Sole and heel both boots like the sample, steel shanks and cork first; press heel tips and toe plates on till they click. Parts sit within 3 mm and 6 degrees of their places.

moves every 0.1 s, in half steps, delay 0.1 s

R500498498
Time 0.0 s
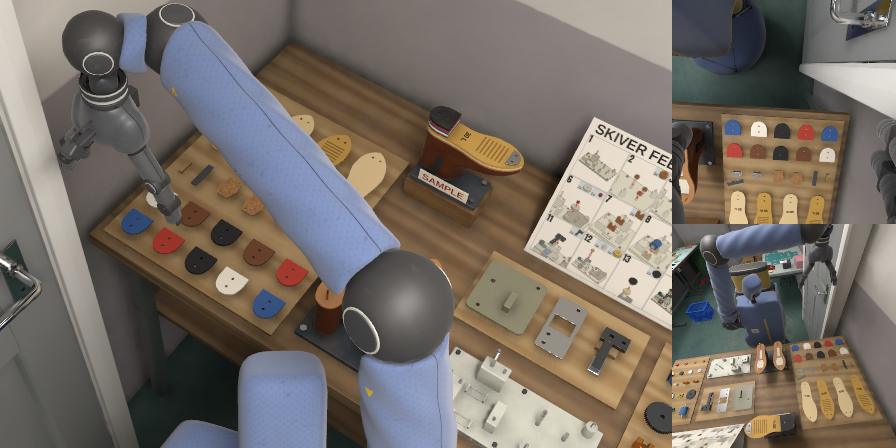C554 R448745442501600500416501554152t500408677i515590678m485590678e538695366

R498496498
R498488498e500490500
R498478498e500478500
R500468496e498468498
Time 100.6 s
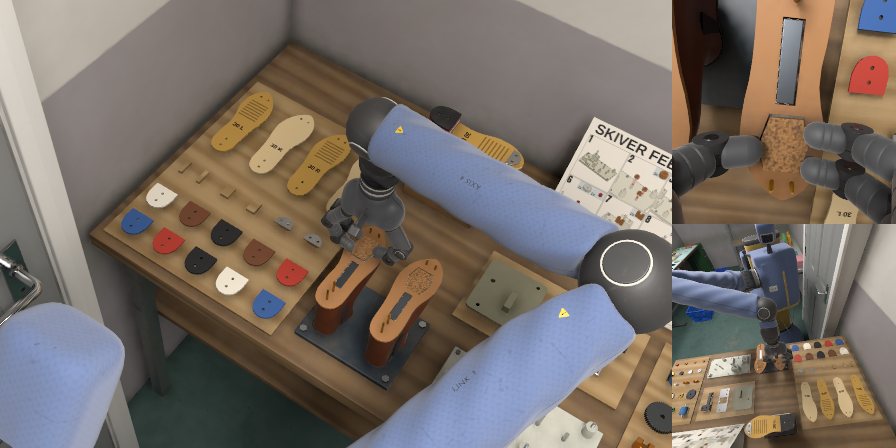C554 R543813465500600501414499551030t500472658i515524660m485524660e605698379

hold
R498496497t500503499i500497499m500497499
Rt500501500i500499500m500499500
Rt500498500i500502500m500502500
Rt500497500i500503500m500503500
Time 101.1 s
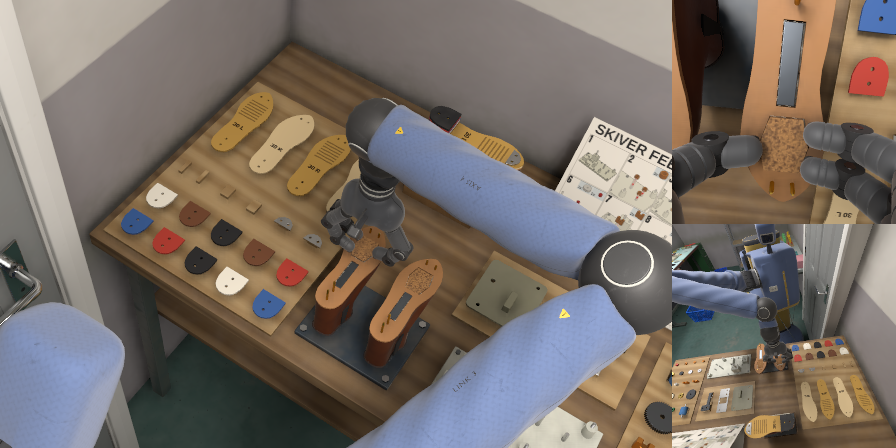C554 R543812465500600501414499551030t500472659i515524660m485524660e605698379

Rt500496500i500505500m500505500
Rt500498500
hold
Rt500501500
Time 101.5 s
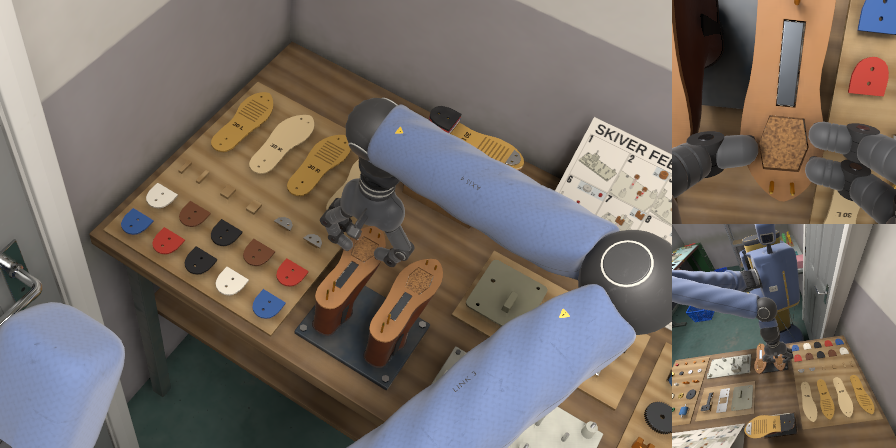C554 R543812465500600501414499551038t500468659i515529660m485529660e605698379

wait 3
R499490498t500501500i500499500m500499500
R501486497t500503499i500498499m500498499
R507486493499502498500t500501500i500499500m500499500
R513488490t500503499i500498499m500498499
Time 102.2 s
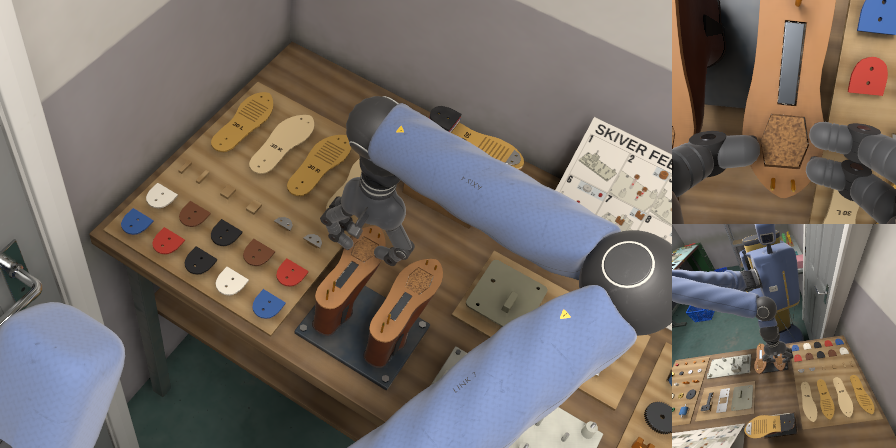C554 R543811465500600501414499551036t500470658i515528660m485529660e605697378

R514490489499502498500t500504499i500496499m500496499
R514492489497504499500t500505498i500495498m500495498
R511496491t500499501i500500501m500500501e505500490
R507500493t500500501i500499500m500499500
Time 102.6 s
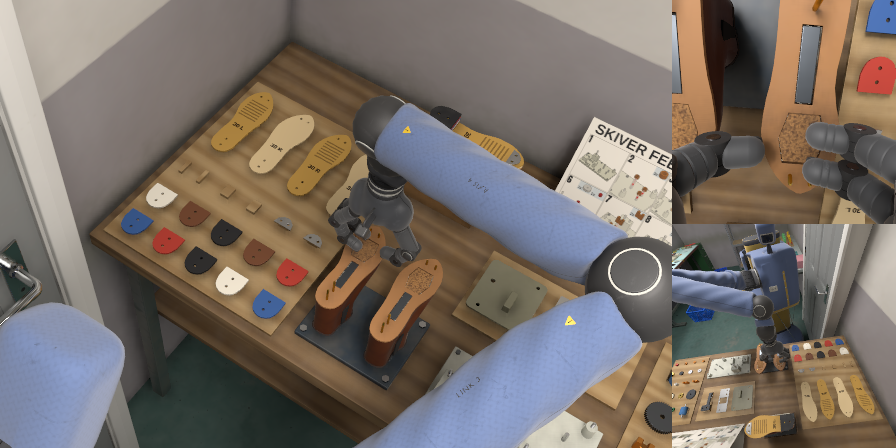C554 R547809463500600500415500553028t500475657i515525659m485525659e606697376

R504500495t500498501i500501501m500501501
Rt500499501i500501501
hold
hold
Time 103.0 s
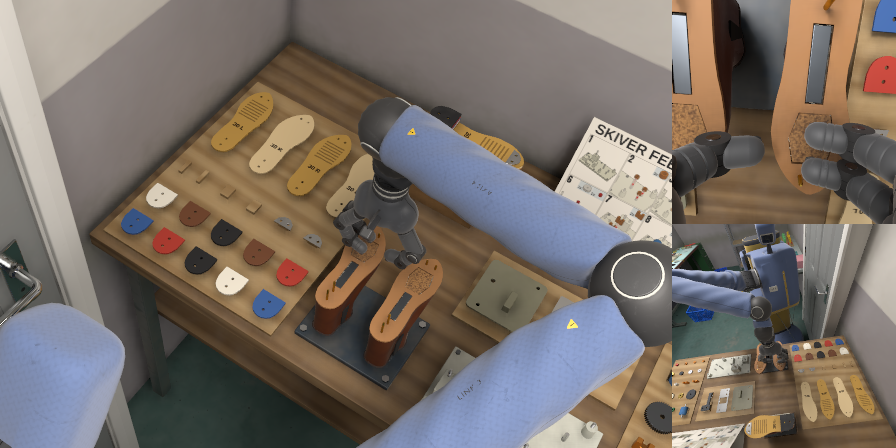C554 R548810462500600499415501553030t500473659i515525660m485525660e607697374

R496498498
R496502498
R499506498
R499508498
R497506499
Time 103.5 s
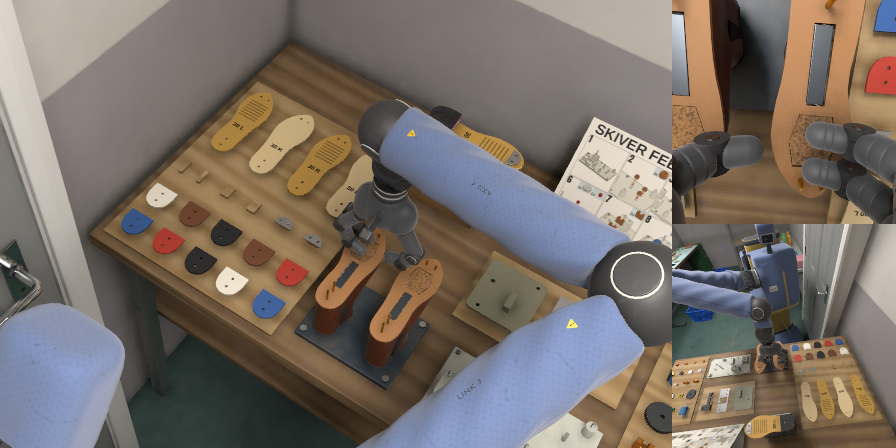C554 R548812462500600499415501553030t500473659i515526660m485525660e607698375

R497506499
R497504499
R497496499
R499496498
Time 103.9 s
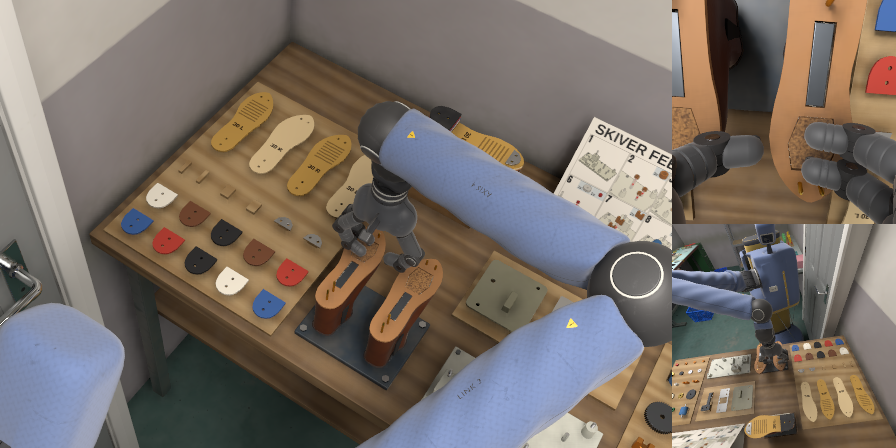C554 R548812462500600499415501553030t500473659i515525659m485525660e607698375

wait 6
R497500499
hold
R498500501
R499502503
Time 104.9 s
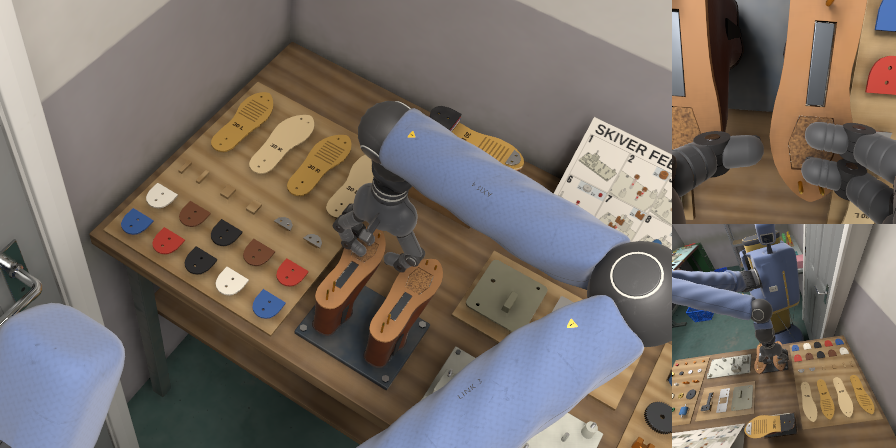C554 R548812462500600499415501553030t500473659i515525660m485525660e607698375

R500500504
hold
R499498498
R499498498
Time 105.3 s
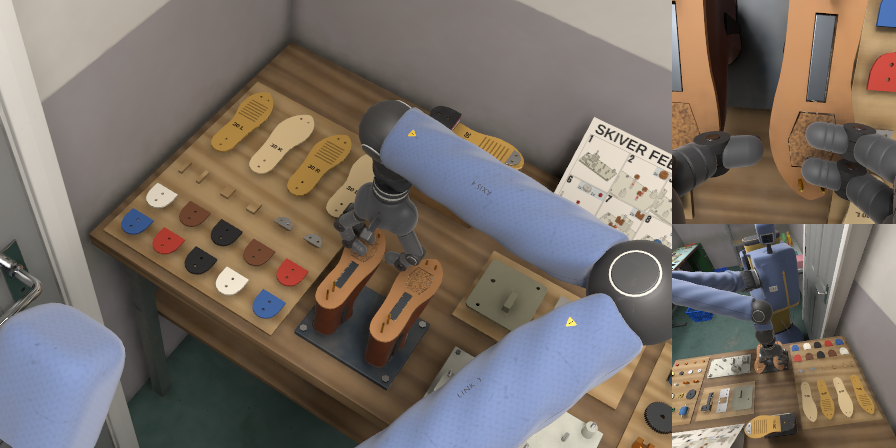C554 R549813463500600499415501553030t500473659i515526660m485525660e607699376

hold
R497498499
hold
Rm500500501
R494492501
R490484504m500501501
R484476508
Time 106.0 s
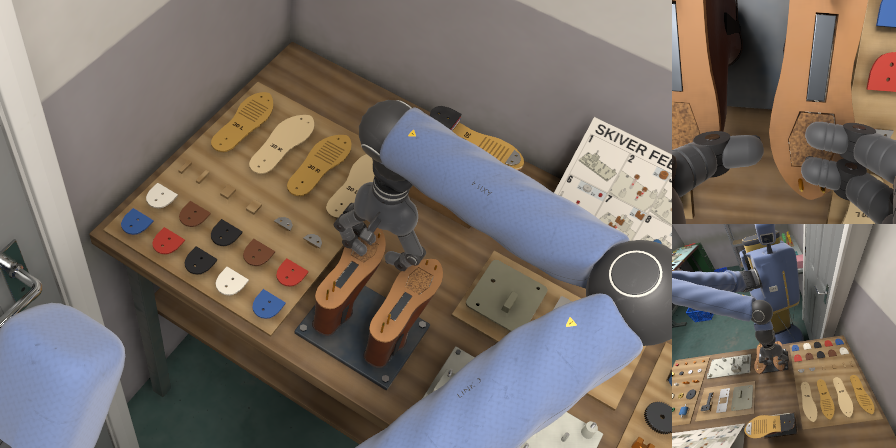C554 R549813463500600499415501553030t500473659i515526660m485525660e607698376

R477472512
R477476512
R480484510
hold
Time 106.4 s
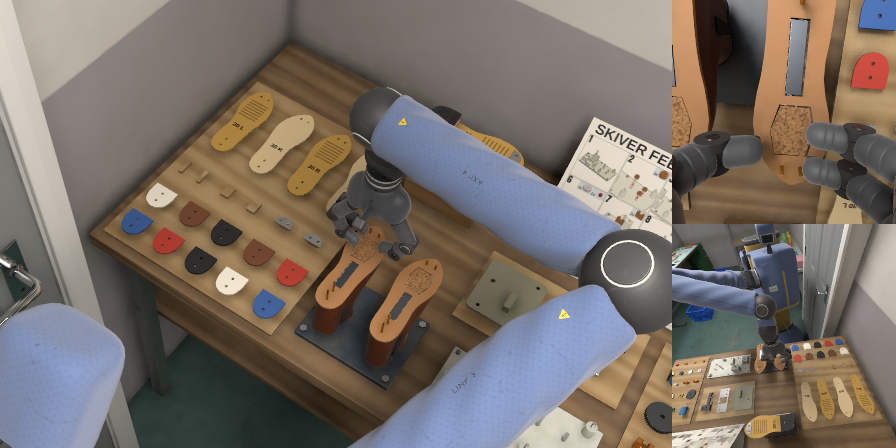C554 R544807466500600499415501553031t500473659i515526660m485526660e603696379

R496496500
hold
hold
R497494507t500496500i500504500m500504500
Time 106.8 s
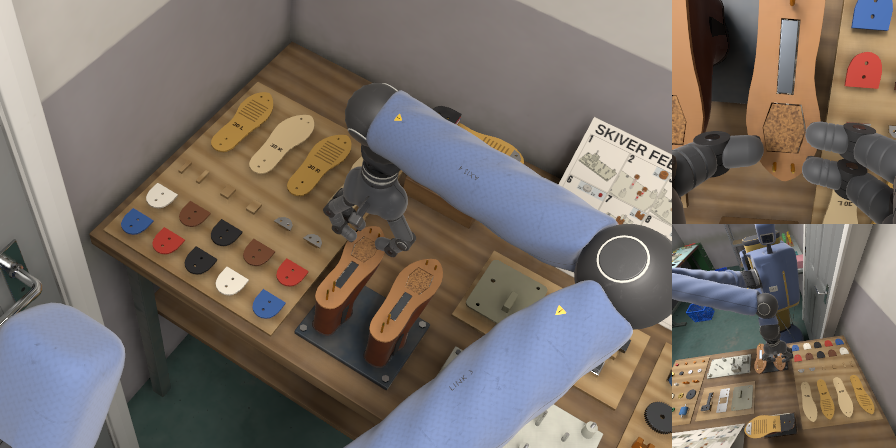C554 R544807466500600499415501553031t500473659i515526660m485526660e603696379

R496490517t500491501i500510501m500510501
R497486533m500509501e484494519
R496486550i500506501e474492530
R493490568e467500546
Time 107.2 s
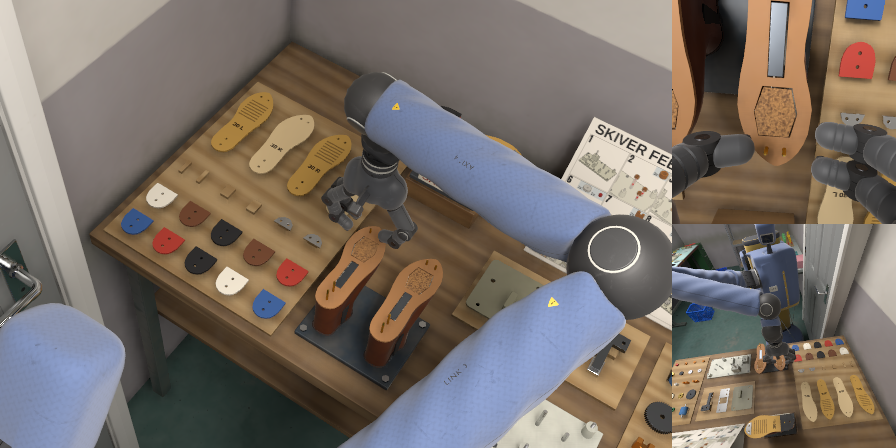C554 R544805472500600499415501553047t500465660i515534661m485534661e601695381

R492498582e461506559
R495514590502502499500e460514565
R493532591e461526569
R494550589e462538571
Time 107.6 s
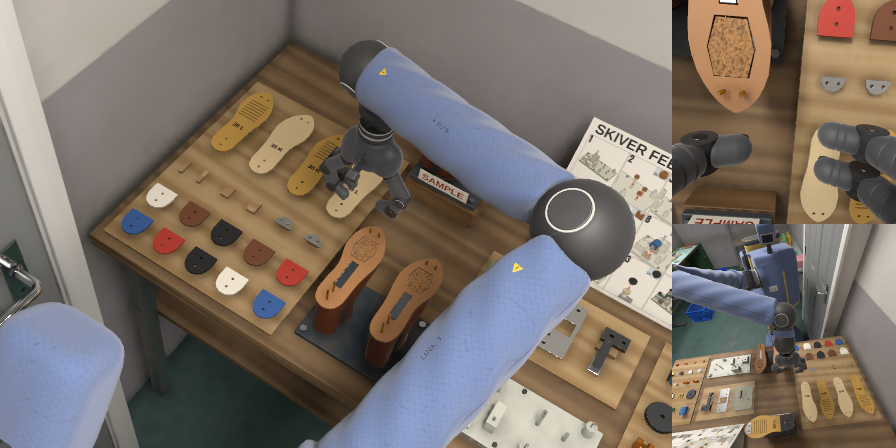C554 R542807491500600499416501554049t500464660i515535661m485535661e592695394

R493562584504500500500e465546569
R495570579
R494570570
R494560558
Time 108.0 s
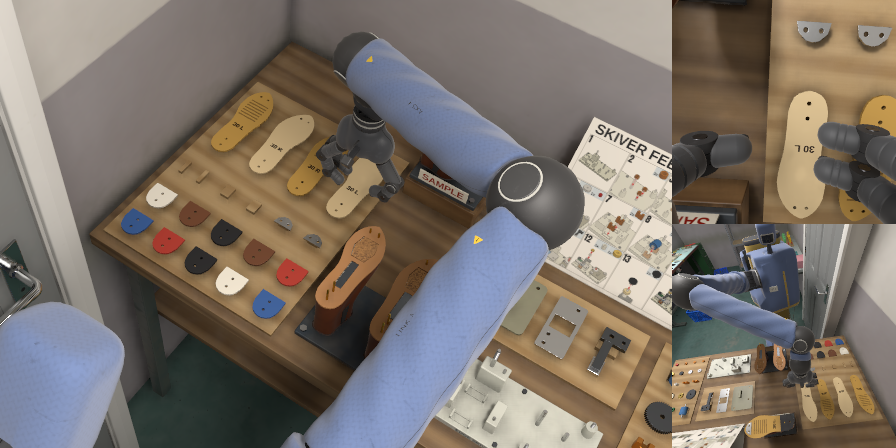C554 R541822509500600499416500554049t500464660i515535661m485535661e582704409

R496548547
R497534533
R497522521
R497508511
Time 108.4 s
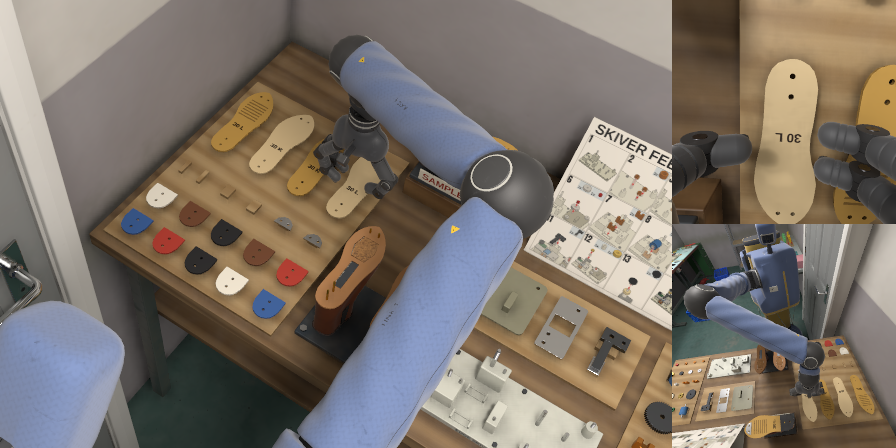C554 R541832519500600500416500554049t500464660i515535661m485535661e577713419

hold
hold
hold
R498502497
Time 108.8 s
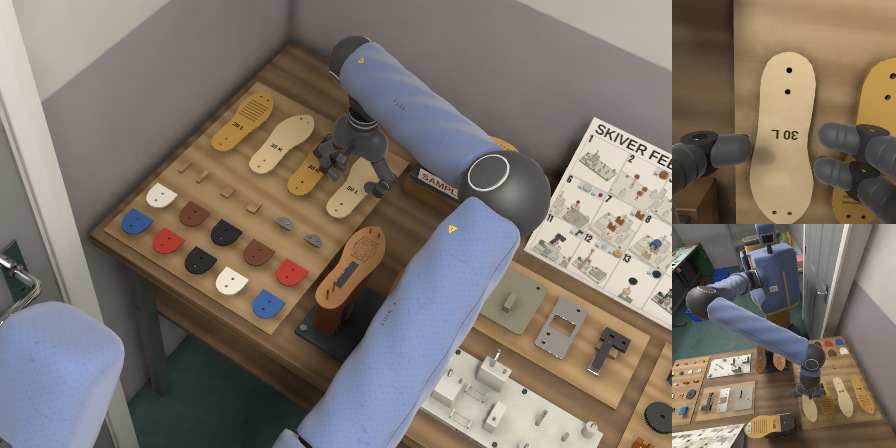C554 R541833520500600501416500554049t500464660i515535661m485535661e576713420

R498510497e497506507
R498520497
R498526497498500501500
R498528497
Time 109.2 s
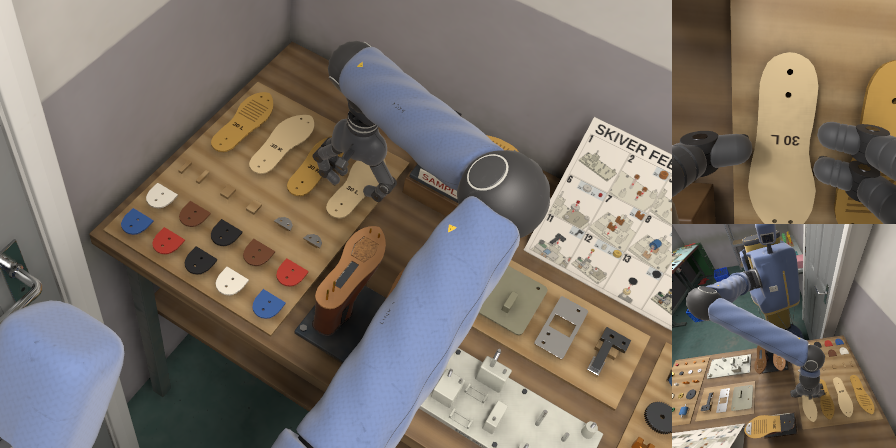C554 R541836519500600500416500554049t500464660i515535661m485535661e576714420

R498522497
R498512497
R497504499
R497500499
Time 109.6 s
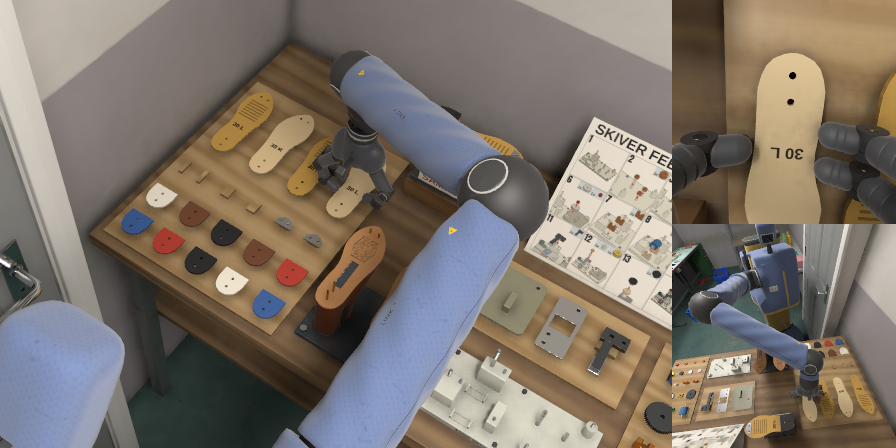C554 R541841519499600500416500554049t500464660i515535661m485535661e577717421

hold
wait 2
Rt500505499i500495499m500495499
hold
hold
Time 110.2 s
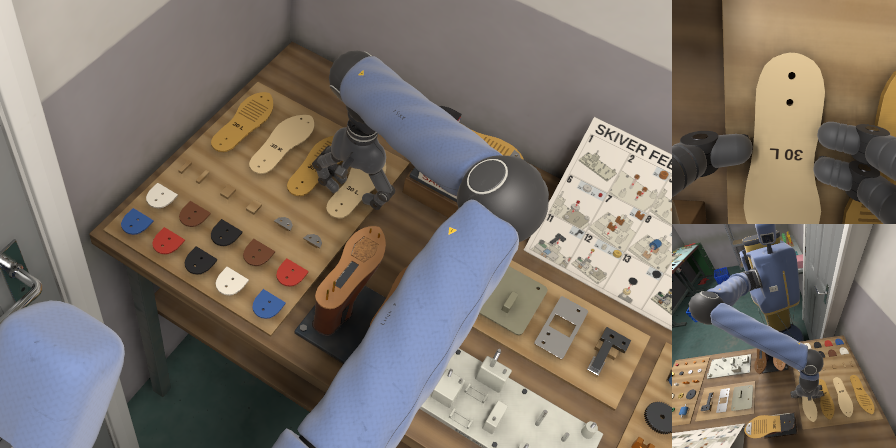C554 R541841519499600500416500554047t500465660i515534661m485535661e577718421

Rt500499500i500498499m500498499
Rt500503498i500496498m500495498
Rt500507497i500493497m500493497
R499492498t500509496i500493497m500492497
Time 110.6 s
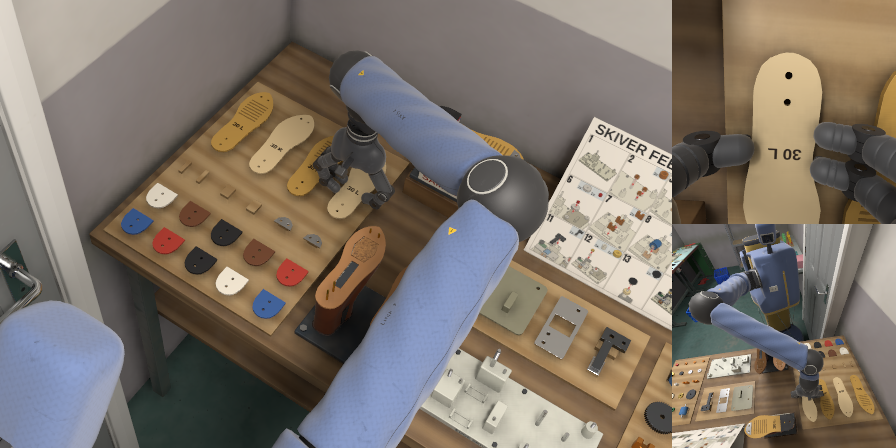C554 R541841519499600500416500554044t500465659i515532660m485532660e577718421

R498486497
R497474495
R495460489i500493498
R496446479
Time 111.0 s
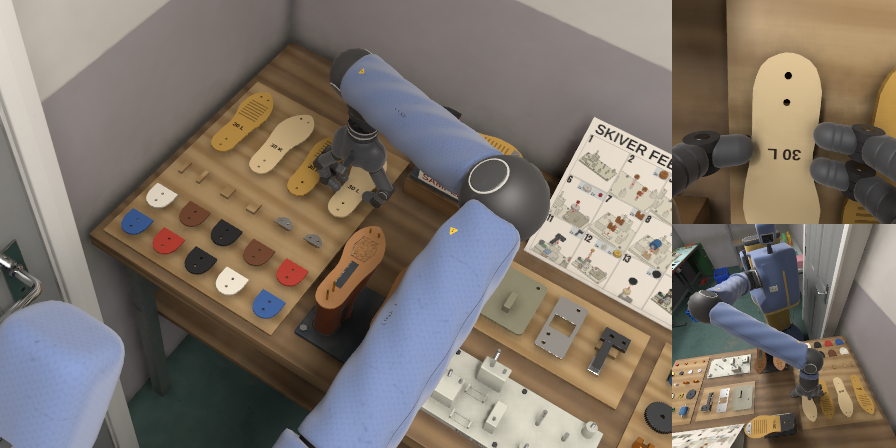C554 R541839519499600500416500554044t500465659i515532660m485532660e578716421

R496434467e506460475
R492426453
R489426441
R491430433
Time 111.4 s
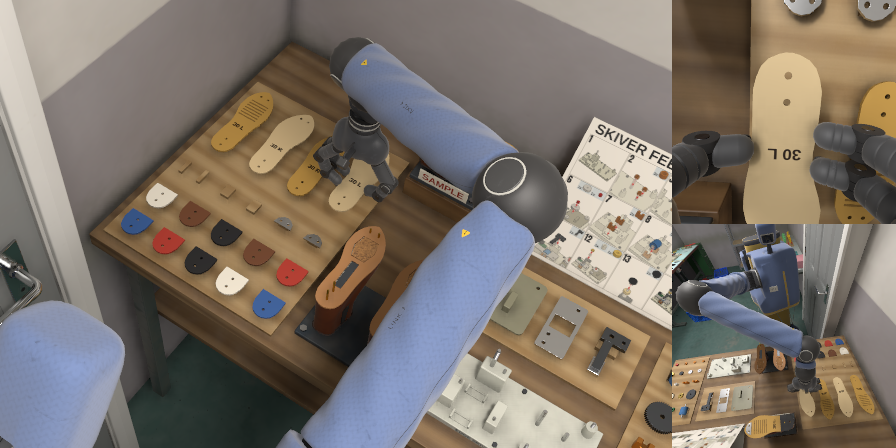C554 R540826512500600500416500554044t500465659i515532660m485532660e581707413

R491434425497500499500
R491438421e528464447
R489442418e528466443
R488450413e532474442
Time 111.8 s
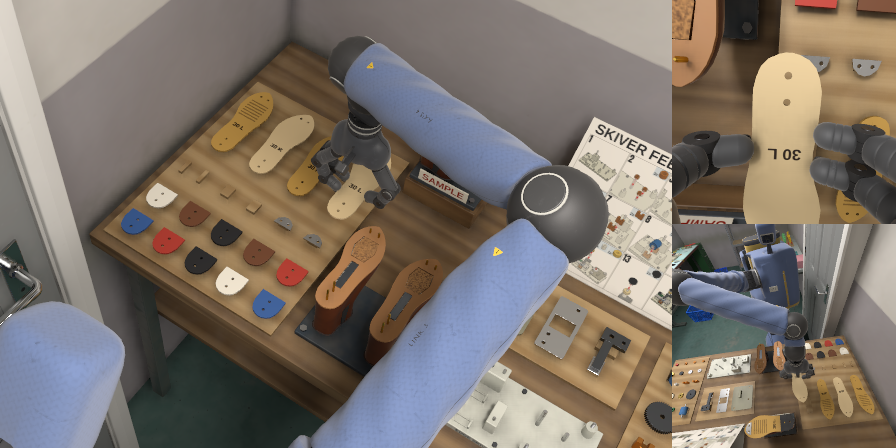C554 R539811496500600500416500554044t500465659i515532660m485532660e588698401

R489456410e534480441
R488466409e535486443
R489478406e538494443
R489490406e537498446
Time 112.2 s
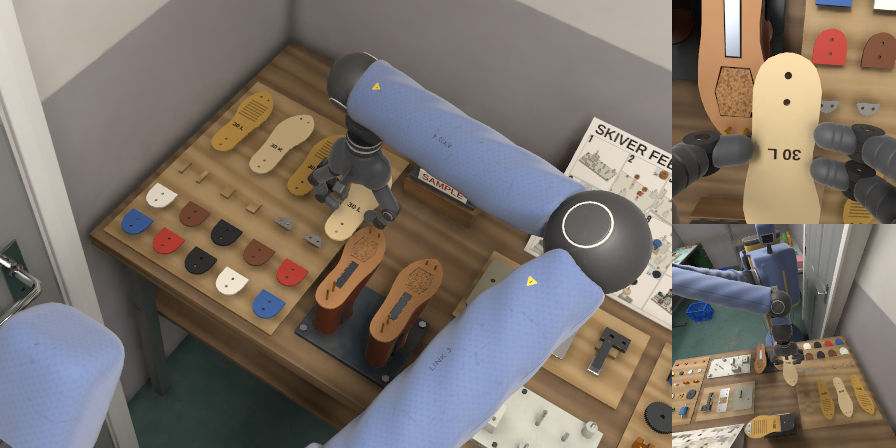C554 R537802476500600500416500554044t500465659i515532660m485532660e596693387

R489498410e535504450
R489502422e530508458
R490506438e525510468
R492506453
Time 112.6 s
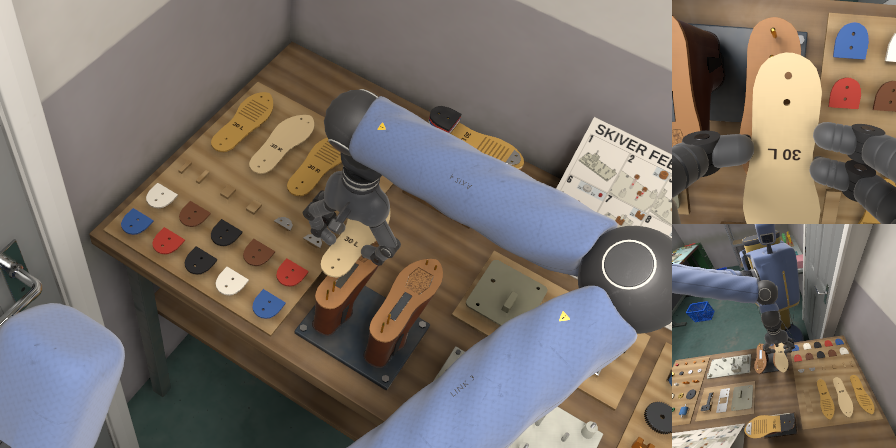C554 R535802457500600500416500554044t500465659i515532660m485532660e603692375

R494502471
R495500484
hold
R498498497
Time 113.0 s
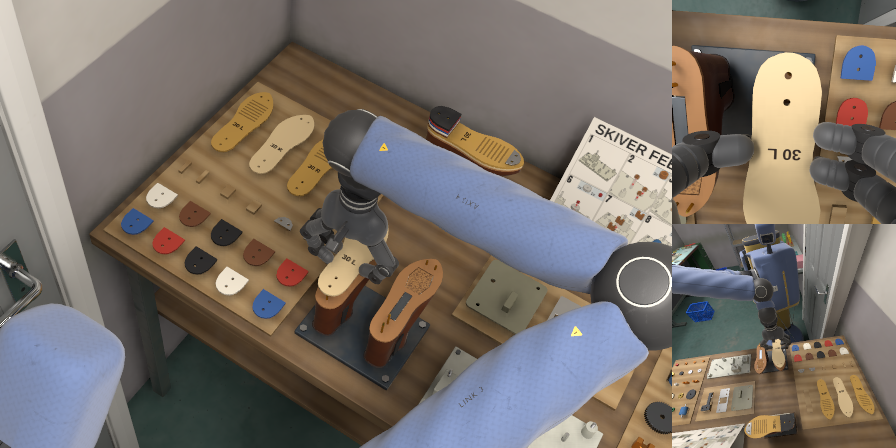C554 R534803450500600500416500554044t500465659i515532660m485532660e606693371

hold
hold
R497498499500502500500
R496502500502504499500
R496504500
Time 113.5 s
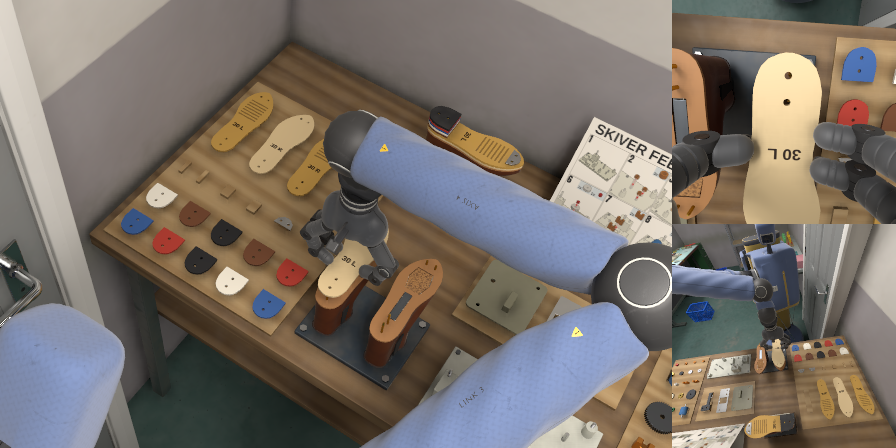C554 R534803450500600499416500555044t500465659i515532660m485532660e606693372

R496506500
R497508499
R497508499
R497506499
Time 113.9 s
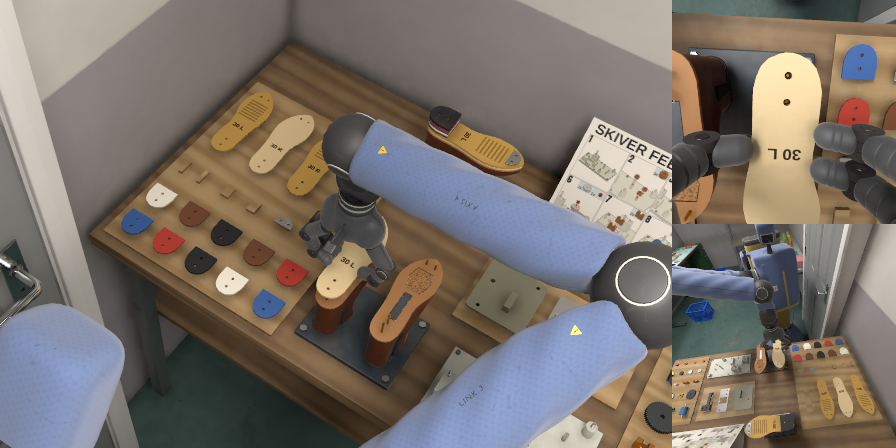C554 R534805450500600500417500555044t500465659i515532660m485532660e606695373

R497506499
R498508497
R498508497
R497506499
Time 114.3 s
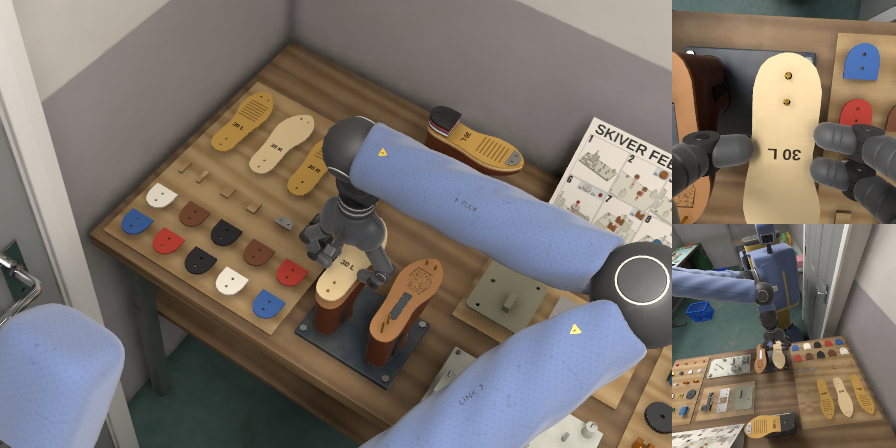C554 R534807450500600500417500555044t500465659i515532660m485532660e606695373

R497506499
R497508499
R497508499
R499506498
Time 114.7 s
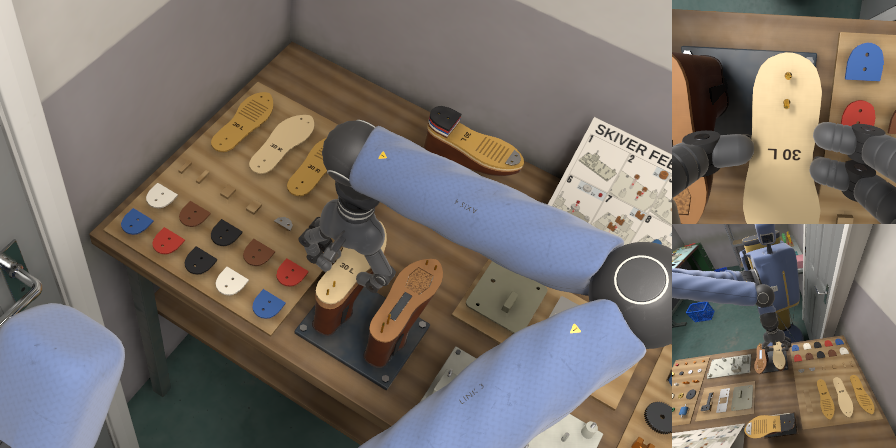C554 R534810450500600500417500555044t500465659i515532660m485532660e607697374

R498506497e501504502
R496506498e501502502
R497506499
R497506499
